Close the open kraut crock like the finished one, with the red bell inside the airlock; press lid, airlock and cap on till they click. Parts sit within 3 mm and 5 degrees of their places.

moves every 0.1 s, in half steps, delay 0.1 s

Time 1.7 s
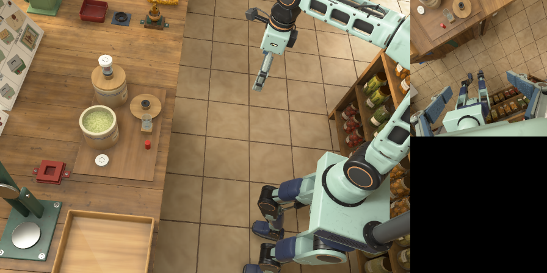C560 R564688420500600500529501596138e630613362

hold
B504500500
B514500500
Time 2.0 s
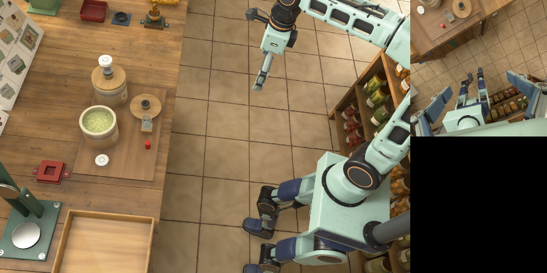C560 R563688420500600500529501596138e630613362

B528500500
B541500500
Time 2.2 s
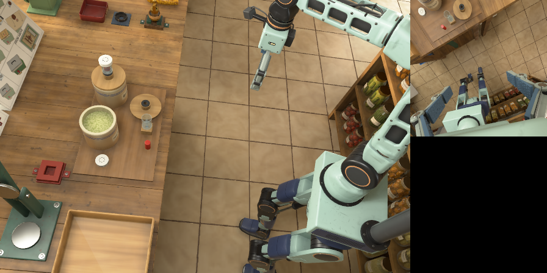C560 R558688421499600500529500596138e625613364

B551500500
B558500500
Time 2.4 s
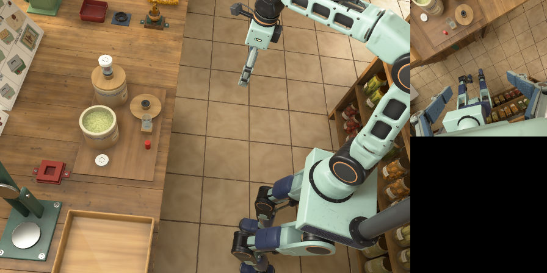C560 R548688424499600500529501596138e615613367

B562500500
B561500500
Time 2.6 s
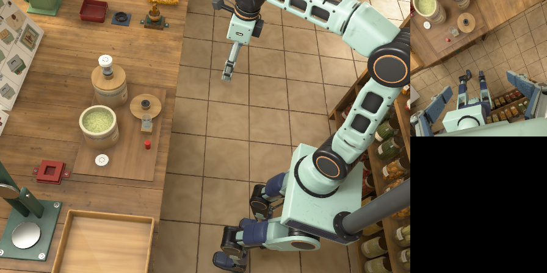C560 R535688428500600500529501596138e602613371

B557500500
B551500500
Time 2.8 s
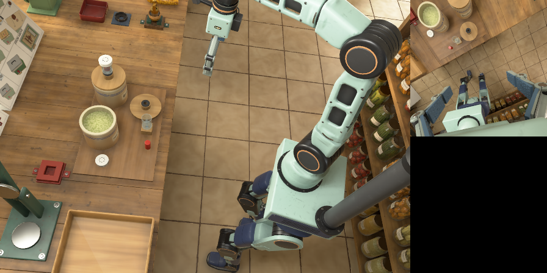C560 R522688432500600499529501596138e589613374

B542500500
B529500500
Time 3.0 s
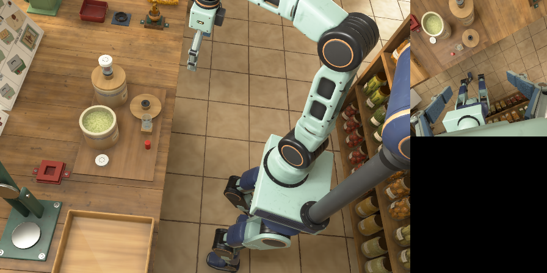C560 R512688435500600499529501596138e580613377

B515500500
hold
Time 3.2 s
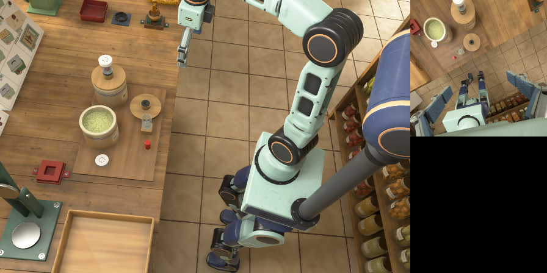C560 R509688436500600499529501596138e576613379

hold
hold
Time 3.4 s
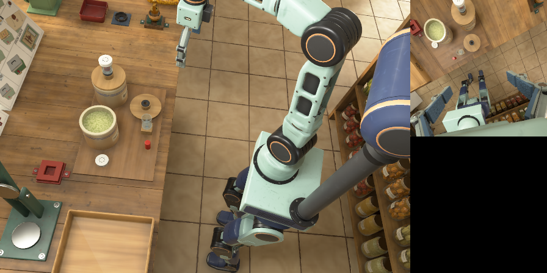C560 R509688436500600499529501596138e576613378

hold
hold
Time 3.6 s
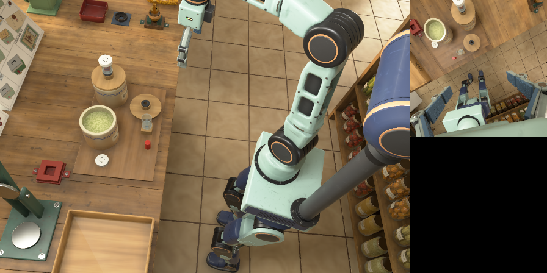C560 R510688436500600500529501596138e576613378

hold
hold
R489526503500500500460
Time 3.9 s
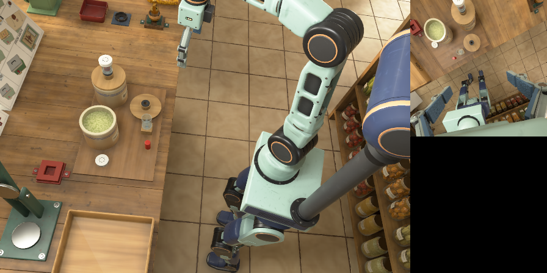C560 R509688436500600500529501596138e576613378

R476552506500500500460
R465576508500500500460
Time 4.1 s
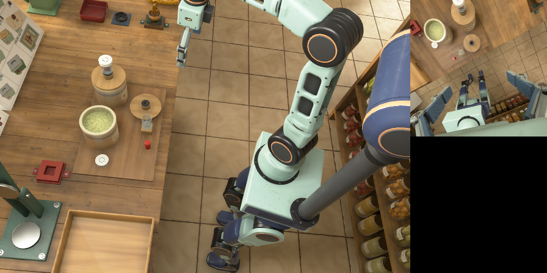C560 R508692436500600499529501596134e574613380

R459592508500500500460
R456600510500500500460
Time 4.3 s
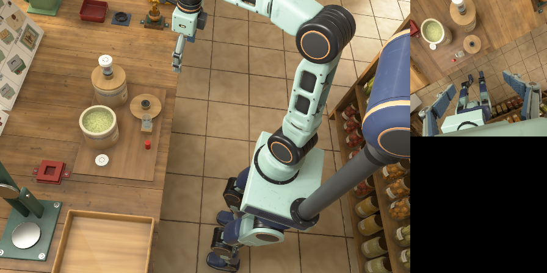C560 R504701437500600499529501596111e570614384

R456598512502500500460
R456598512502500500473
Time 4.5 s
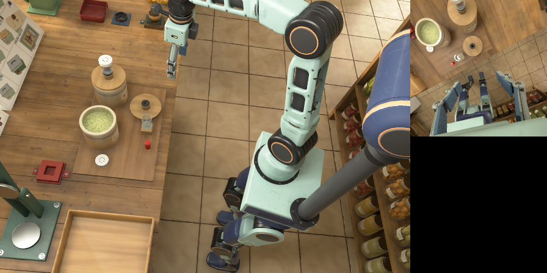C560 R499712438501600499529501596081e564616388

R456598510
R454598509
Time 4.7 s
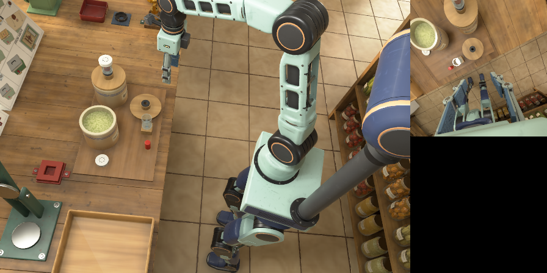C560 R494722439501600499529500596062e558619393

R454600509
R456600512
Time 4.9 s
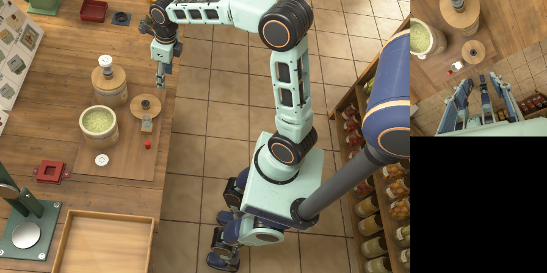C560 R489733440501600499529500596062e551623397

R456600512
R456598512
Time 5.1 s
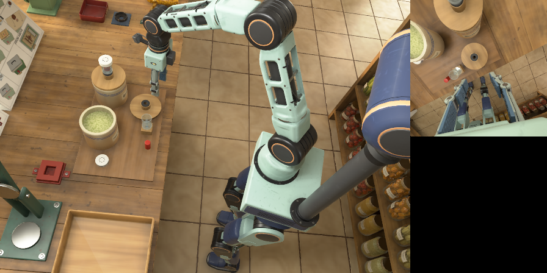C560 R485745441501600499529500596062e545629402

R458592510
R467574508
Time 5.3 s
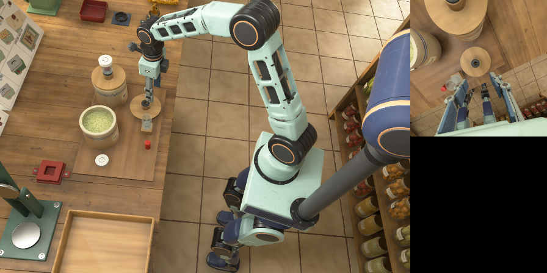C560 R480755442501600499529500596062e538635406

R476550506
R486526505
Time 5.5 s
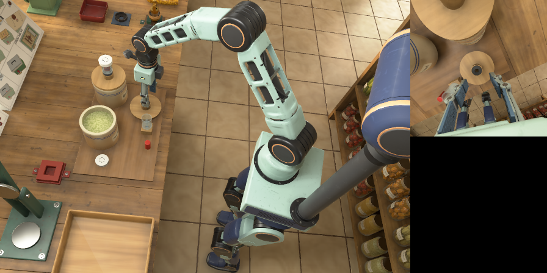C560 R477763443501600499529500596062e534638407

hold
hold
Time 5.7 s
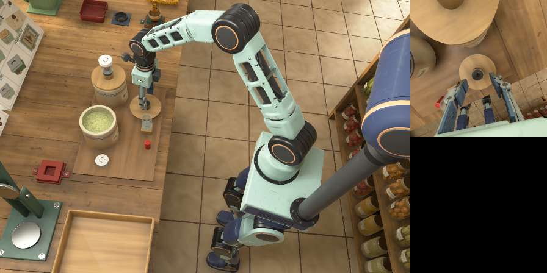C560 R476765443501600500529500596062e534639408

hold
hold
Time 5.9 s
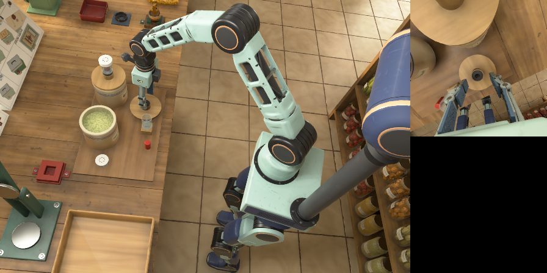C560 R476765443500600500529500596062e534639408

hold
R494520500
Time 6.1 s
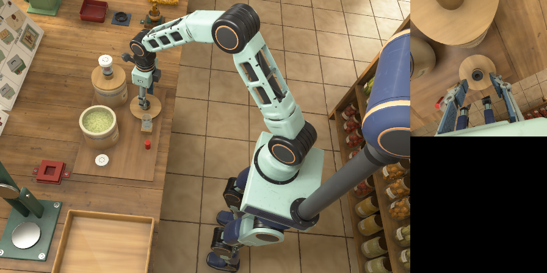C560 R476765443500600500529500596062e534639408

R488538499
R490546500
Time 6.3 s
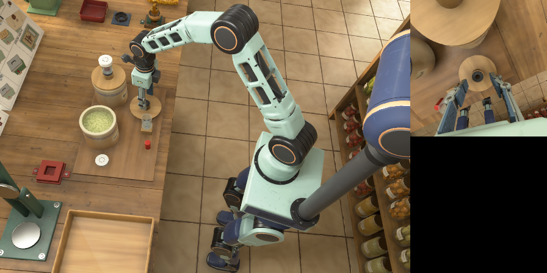C560 R475769443500600500529500596062e532642409

R496538501
R500522500
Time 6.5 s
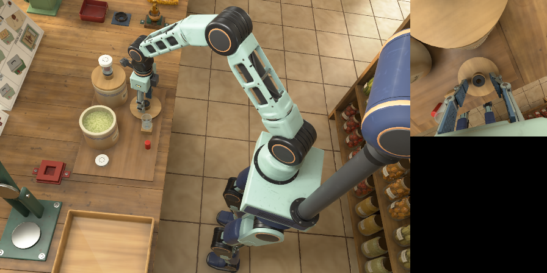C560 R474773443501600500529500596062e530644410

hold
hold
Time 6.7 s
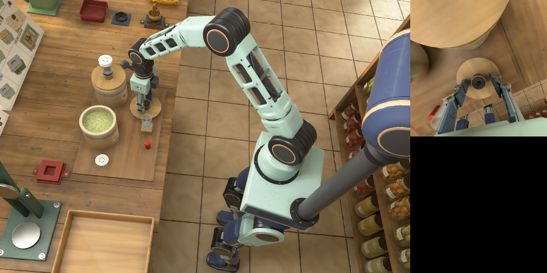C560 R474774443501600500529500596062e530644410

R500500500500498500460
R500500500500498500460
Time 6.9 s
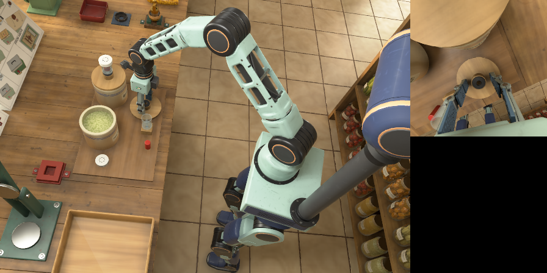C560 R474774443500600500529500596061e530644410

R500500500500500500460
R500500500500500500460
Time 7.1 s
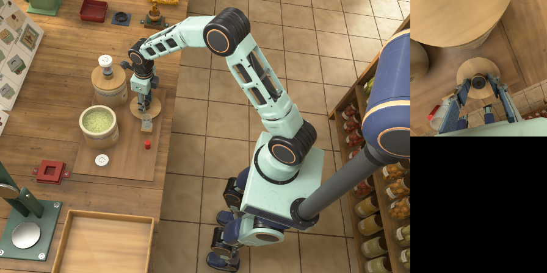C560 R474774443500600500529500596039e530644410

R500500500500500500461
hold
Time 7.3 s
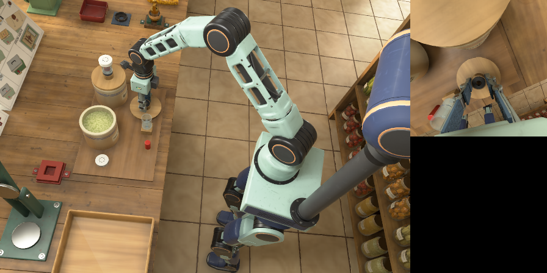C560 R474774443500600500529500596036e530644410

hold
hold
R500472500
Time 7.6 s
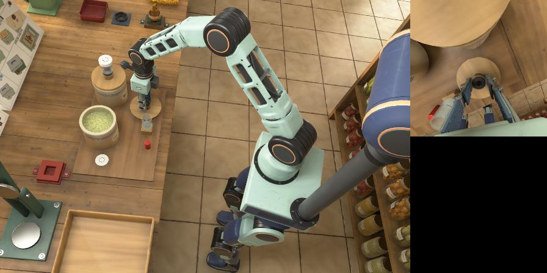C560 R474774443500600500529500596036e530644410

R500442500
R500412500
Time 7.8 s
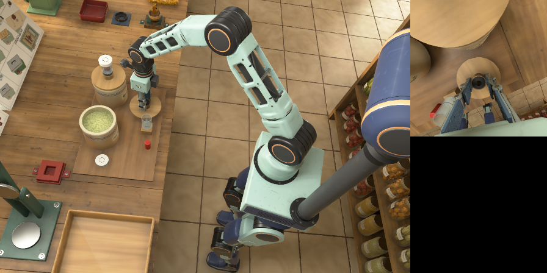C560 R474768443500600500529500596036e532641409

R500398500
R500390500500500500500
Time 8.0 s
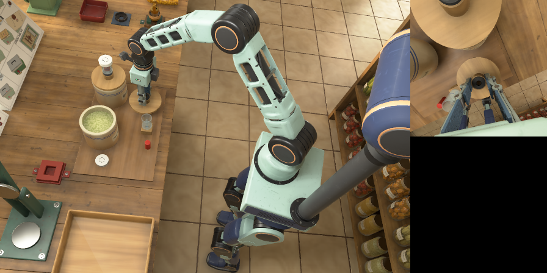C560 R474757443500600500529500596036e536636406

R500390498
R495394495
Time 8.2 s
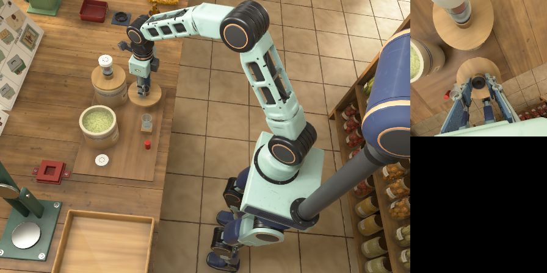C560 R474745443500600500529500596036e540632403

R486402488
R470426472
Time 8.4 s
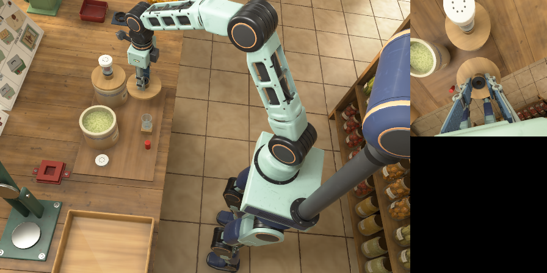C560 R473734442500600500529500596036e542629400

R452450455
R435480440
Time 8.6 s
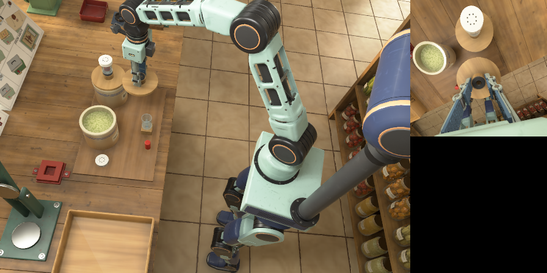C560 R468728437500600500529500596036e541629398

R424502432
R431522437
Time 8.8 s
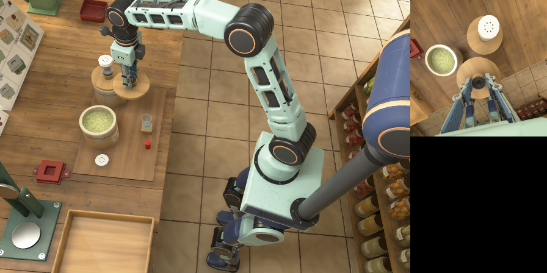C560 R460728430501600500529500596036e536632396

R446534451
R468542471
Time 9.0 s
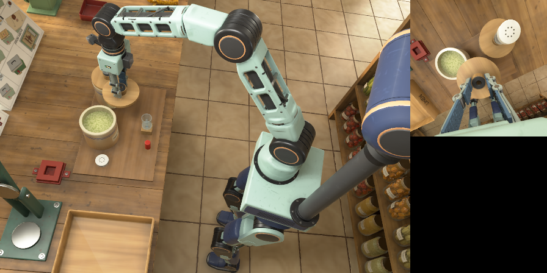C560 R454732424501600500529500596036e532635395

R484544488
R497528497
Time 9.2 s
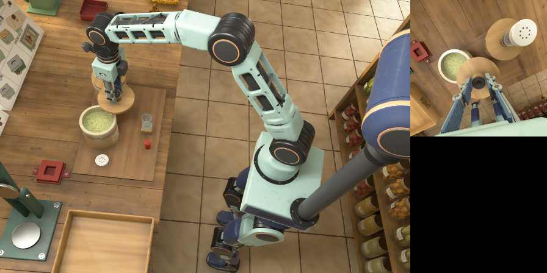C560 R452736423501600500529500596036e530636395

R500508500
hold
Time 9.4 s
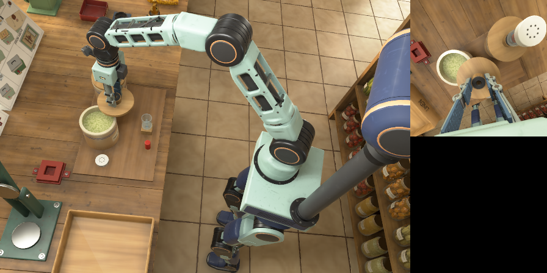C560 R452738423500600500529500596036e529637395

hold
R480500481
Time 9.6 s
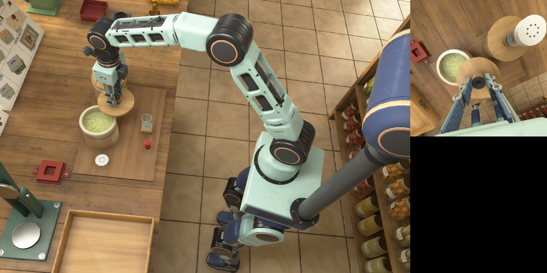C560 R452738422500600500529500596036e529637395

R460500461
R447502450
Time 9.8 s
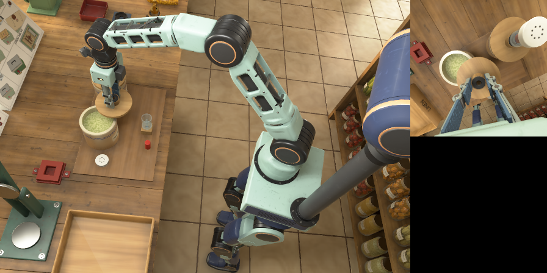C560 R448738419500600500529500596036e527639394

R441502446
R455504458
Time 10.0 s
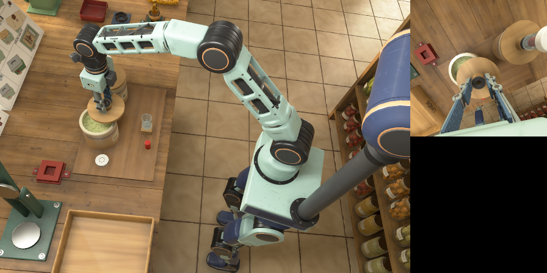C560 R441739413501600500529500596036e522642392

R473510475
R486516488
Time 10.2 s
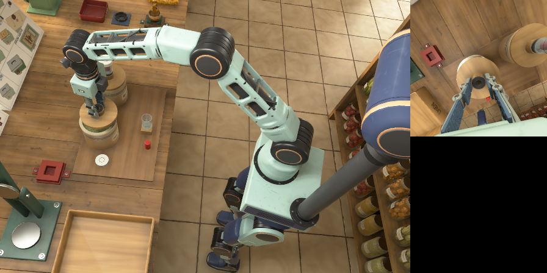C560 R438740409501600500529500596036e520644390

R493520494
R499524498
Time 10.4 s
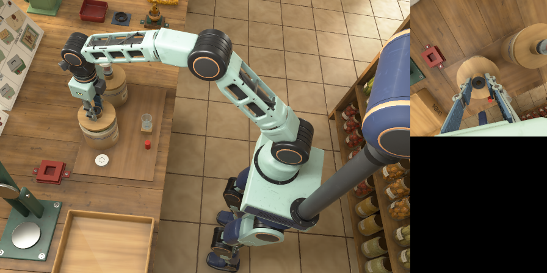C560 R437742409500600500529500596036e519645390

R500526500
R500526500
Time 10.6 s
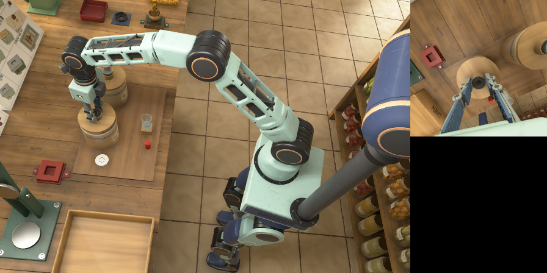C560 R437745409500600500529500596036e518646391

R500526500
R500528500
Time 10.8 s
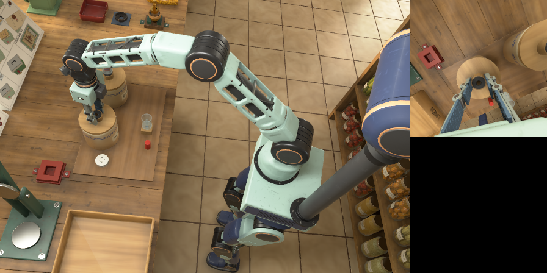C560 R437746409500600500529500596036e518647391

R500538500
hold
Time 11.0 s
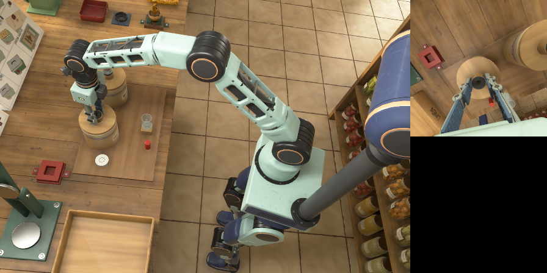C560 R437746409499600500529501596036e518647391

R498538500
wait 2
R498524500
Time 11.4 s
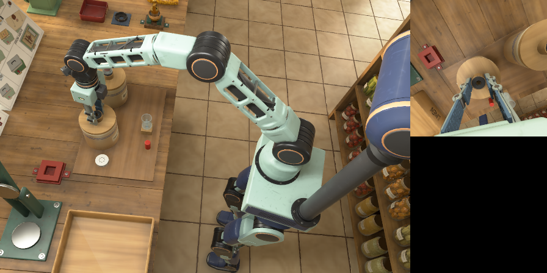C560 R437746409499600500529501596036e518647391

R500512500
R500502500
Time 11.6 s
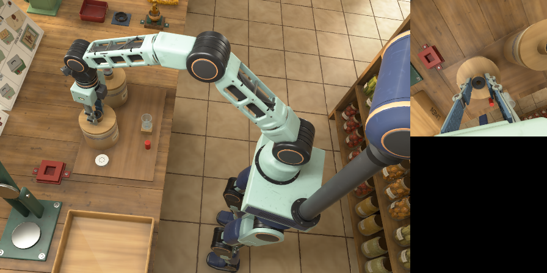C560 R437746409500600499529501596036e518647391

R500496500
R500494500
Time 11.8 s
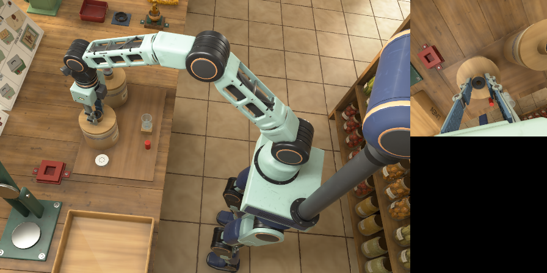C560 R437746409500600499529501596036e518646391

R500494500502500500500
hold
